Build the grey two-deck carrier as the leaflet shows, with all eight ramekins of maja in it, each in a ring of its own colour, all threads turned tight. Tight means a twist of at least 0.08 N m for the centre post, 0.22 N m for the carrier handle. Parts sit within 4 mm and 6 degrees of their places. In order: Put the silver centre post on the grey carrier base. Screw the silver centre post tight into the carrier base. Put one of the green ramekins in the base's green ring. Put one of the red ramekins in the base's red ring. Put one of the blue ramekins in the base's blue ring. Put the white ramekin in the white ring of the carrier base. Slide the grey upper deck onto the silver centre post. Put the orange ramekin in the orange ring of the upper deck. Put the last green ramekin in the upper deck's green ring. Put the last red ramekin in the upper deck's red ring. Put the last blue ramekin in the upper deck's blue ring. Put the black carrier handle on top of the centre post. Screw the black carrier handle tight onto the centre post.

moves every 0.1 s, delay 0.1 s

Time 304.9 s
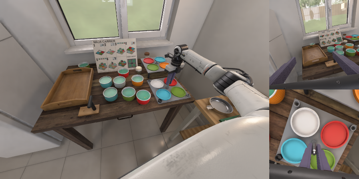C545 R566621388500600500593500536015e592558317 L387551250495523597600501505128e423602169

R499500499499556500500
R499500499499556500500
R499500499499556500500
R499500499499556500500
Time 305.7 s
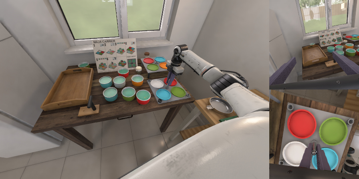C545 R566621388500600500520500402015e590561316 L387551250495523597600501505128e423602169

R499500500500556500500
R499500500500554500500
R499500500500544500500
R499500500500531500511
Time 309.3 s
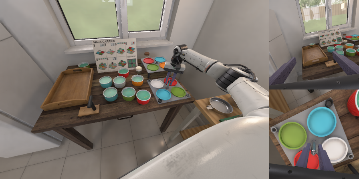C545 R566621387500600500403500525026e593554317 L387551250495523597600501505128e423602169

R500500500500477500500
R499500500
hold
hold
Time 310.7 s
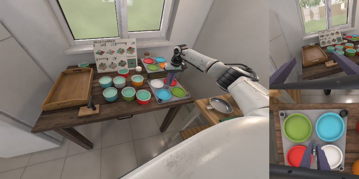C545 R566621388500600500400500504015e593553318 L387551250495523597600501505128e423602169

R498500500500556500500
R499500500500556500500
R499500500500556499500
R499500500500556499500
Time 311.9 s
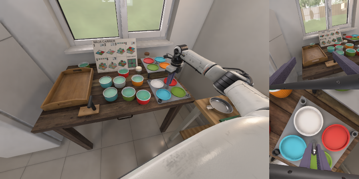C545 R566621388500600500587500550015e592558317 L387551250495523597600501505128e423602169

R498500499500556500500
R498500499500556500500
R498500499499556500500
R498500499499556500500
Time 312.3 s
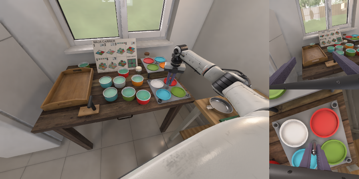C545 R566621388500600500594500466015e591559317 L387551250495523597600501505128e423602169

R498500499500556500500
R498500500500556500500
R498500500500555500500
R498500500500545500500
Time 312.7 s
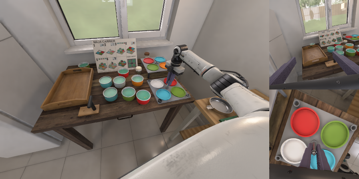C545 R566621388500600500536500407015e590561317 L387551250495523597600501505128e423602169

R499500500500532500500
R500500500500518500500
hold
hold
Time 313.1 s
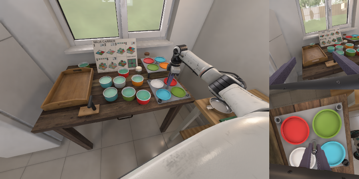C545 R565621388500600500486500401016e589562317 L387551250495523597600501505128e423602169

hold
hold
R502500500
hold
R503500500
hold
hold
R503500500500501500525
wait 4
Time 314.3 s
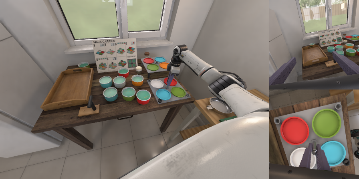C545 R565621388500600500486500401015e589562317 L387551250495523597600501505128e423602169

hold
R499500500
hold
hold
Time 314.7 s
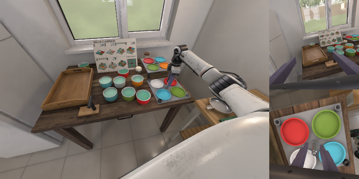C545 R566621388500600500485500401040e590562316 L387551250495523597600501505128e423602169

hold
hold
R499500500
hold
R499500500
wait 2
R500489500
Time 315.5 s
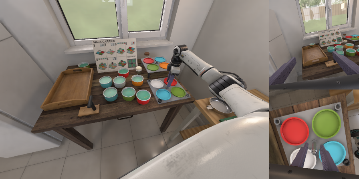C545 R566622388500600500485500401040e589562317 L387551250495523597600501505128e423602169

R500477500
R500470500
R499468500
R495470499500497500500
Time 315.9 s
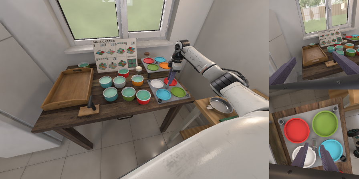C545 R565613388500600500485500401040e590559318 L387551250495522597600501505128e423602169

R488475497501493500540
R474482493505483501540
R462489490508471501540e503508496
R456496488510463500540
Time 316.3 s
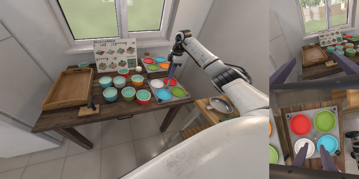C545 R559602386499600504499504400040e590556318 L387551250495523597600501505128e423602169

R453502488511459499540
R453506487512457498540
R452508486513457497540
R453509486514458496500
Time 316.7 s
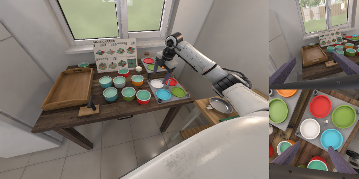C545 R539602380494598520557520420109e592561316 L387551250495523597600501505128e423602169

R453509486514459495500
R453509485515459493500
R453510485516459492500
R453509486517460491500
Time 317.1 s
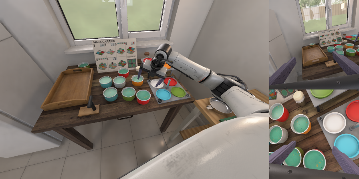C545 R518606374485592535594524477128e591564315 L387551250495523597600501505128e423602169

R453509486517462491500
R455510486516467491500
R459511486514473492500
R469511489509483496500
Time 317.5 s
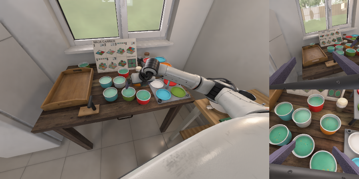C545 R497610367474585546593508537128e585568316 L387551250495523597600501505128e423602169

R481510493503493499500
R491507497
R497502499500500500500
R500500500
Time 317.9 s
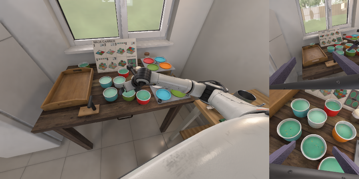C545 R487614364470582549586500552128e580571316 L387551250495523597600501505128e423602169

R501500500
hold
hold
R498508503
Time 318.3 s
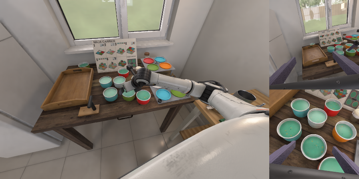C545 R487614364470582549586500552128e580571316 L387551250495523597600501505128e423602169

R496517507
R495522509
R495523509
R495521508
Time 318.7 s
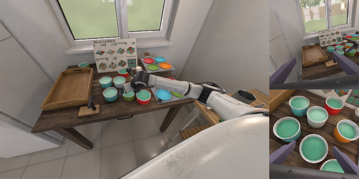C545 R486621366470582549586500552128e579573316 L387551250495523597600501505128e423602169

R497518507
R498510504
R499503501
hold
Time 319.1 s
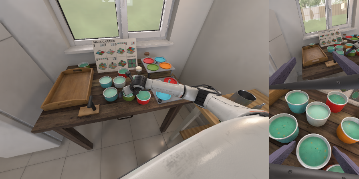C545 R484628369470582549586500552128e576576315 L387551250495523597600501505128e423602169

R500500500500500500463
hold
hold
hold
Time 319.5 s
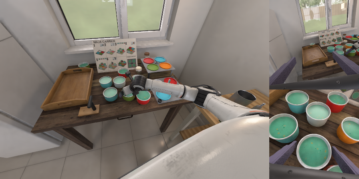C545 R484628369470582549586500552109e576576315 L387551250495523597600501505128e423602169

hold
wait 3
R500488500
R500476500
R500466501
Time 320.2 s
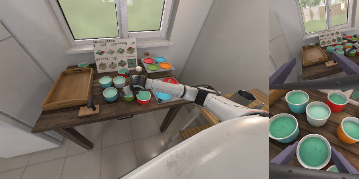C545 R484627369471582548586500552104e576575315 L387551250495523597600501505128e423602169

R503464500501501500500
R509464501501502500500
R518469502500503500500
R531476502500506501500
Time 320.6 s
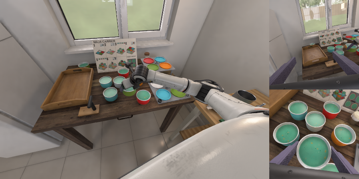C545 R486612369471582550586500550104e577570318 L387551250495523597600501505128e423602169

R543482501500508501500
R552491500500509500500e539485487
R555497499500510499500e541485483
R556501498500510499500e541484479
